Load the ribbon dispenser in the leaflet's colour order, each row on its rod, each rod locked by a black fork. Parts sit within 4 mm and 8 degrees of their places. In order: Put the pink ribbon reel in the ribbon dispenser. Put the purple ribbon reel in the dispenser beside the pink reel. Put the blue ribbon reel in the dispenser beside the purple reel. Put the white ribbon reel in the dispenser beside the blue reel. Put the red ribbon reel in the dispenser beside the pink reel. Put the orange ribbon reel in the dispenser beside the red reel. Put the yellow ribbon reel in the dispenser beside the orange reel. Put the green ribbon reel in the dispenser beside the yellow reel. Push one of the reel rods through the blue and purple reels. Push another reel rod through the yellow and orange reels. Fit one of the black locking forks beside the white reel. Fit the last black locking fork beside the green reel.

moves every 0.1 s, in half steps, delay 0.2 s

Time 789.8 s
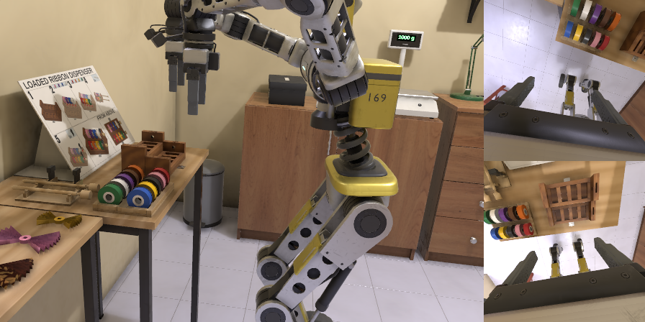C519 R456550562500600500505500600110e494505622 L477548488500600500505500600110e525484435

hold
B500500503
B500500509
B500500519
B500500529
R500500498 L500500498 B500500538
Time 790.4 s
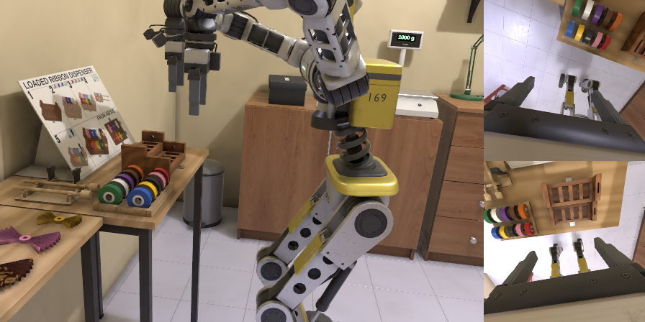C519 R455550559500600500502500600110e492505620 L479548486500600500502500600110e528484434

B500500546
R500500498 B500500554
B500500561
R500500498 L502500499 B500500567
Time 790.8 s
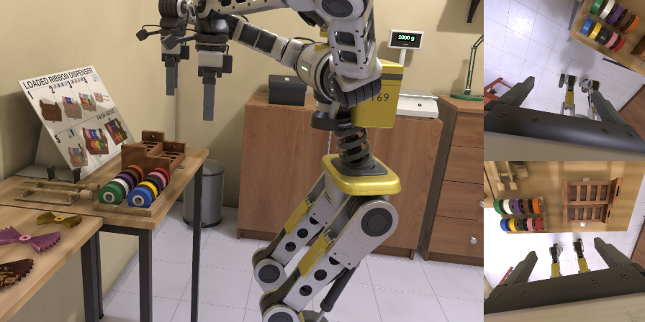C519 R454550543500600500489500599110e482505609 L487548474500600500489500599110e543484429

B500500573
B500500577
B500500580
B500500581
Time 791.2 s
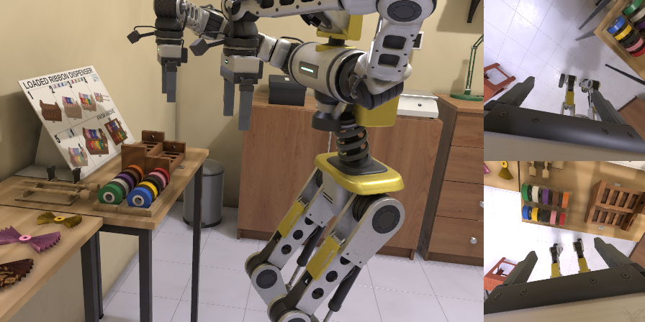C519 R457550518500600500468500595110e470505588 L504548458500600500468500595110e568484426

B500500582
B500500582
B500500580
B500500577
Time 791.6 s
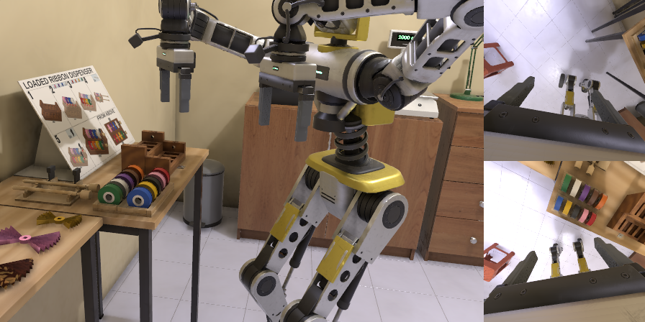C519 R466550491500600500446500584110e462505562 L526548444500600500446500584110e596484429

B500500573
B500500569
B500500563
B500500556
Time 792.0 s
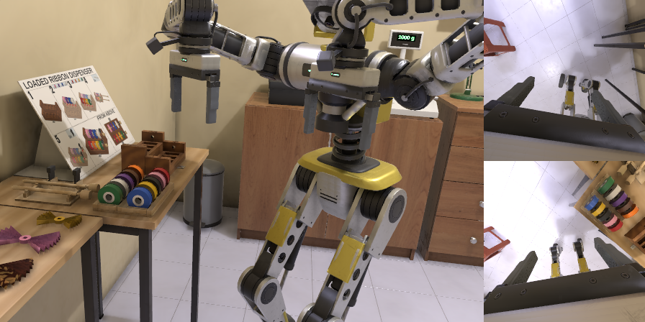C519 R480550469500600500429500570110e460505538 L549548436500600500429500570110e621484437

L498500500 B500500548
B500500540
B500500531
R498500501 B500500521
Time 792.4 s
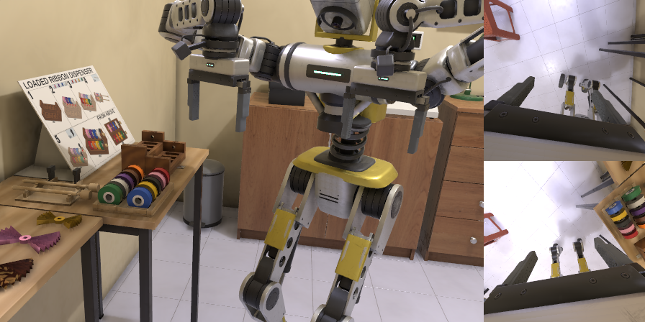C519 R492550457500600500419500559110e462505521 L565548434500600500419500559110e636484446

B500500512
L498500501 B502500504
B510500500
B521500499
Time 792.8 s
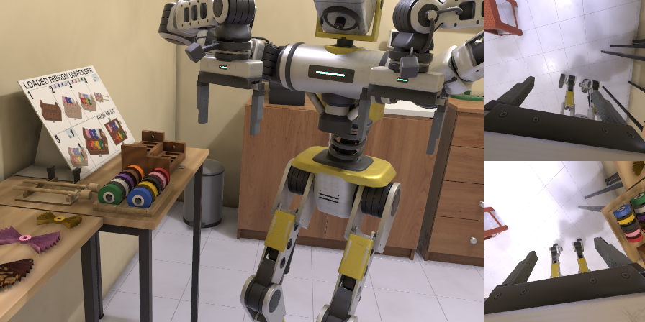C519 R495550453500600500417500555110e463505517 L569548434500600500416500555110e639484448

B534500500
B544500500
B553500500
B559500500
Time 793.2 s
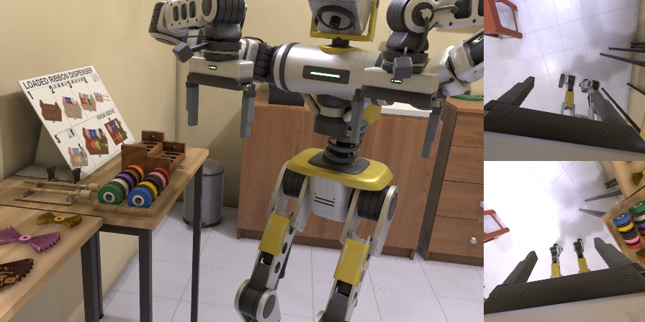C519 R488550443500600500417500555110e455505506 L562548424500600500417500555110e632484437

B564500500
B566500500
B565500500
B563500500
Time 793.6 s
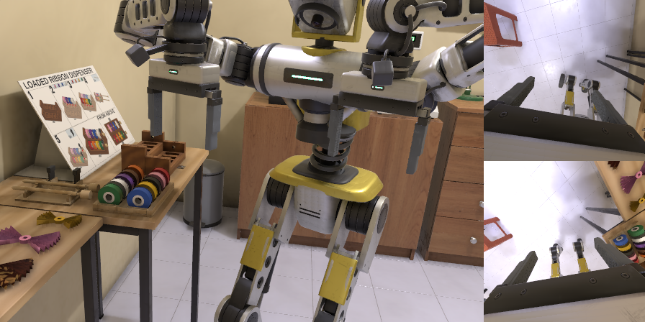C519 R473550420500600500417500555110e440505484 L547548401500600500417500555110e617484415

B558500500
B551500500
B542500500
B532500500
